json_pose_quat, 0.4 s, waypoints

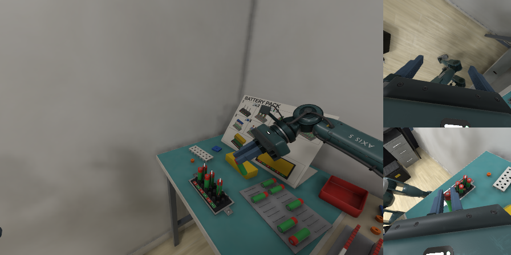R 505 -29 179, -21 77 -60, 96 26 0, 17. L 141 469 140, 0 0 -100, 87 -50 0, 110. Base. Head 14 25. Camera 119 22 445, 88 22 -42, 24 -97 0
{"right": {"position": [0.505, -0.029, 0.179], "rotation": [0.357, -0.543, -0.710, -0.273], "gripper": 0.017}, "left": {"position": [0.141, 0.469, 0.140], "rotation": [0.001, -0.866, -0.500, 0.001], "gripper": 0.110}, "base": [0.000, 0.000, 0.000], "head": [0.245, 0.433]}

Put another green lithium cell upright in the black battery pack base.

{"right": {"position": [0.490, 0.023, 0.176], "rotation": [0.522, -0.465, -0.597, -0.393], "gripper": 0.009}}
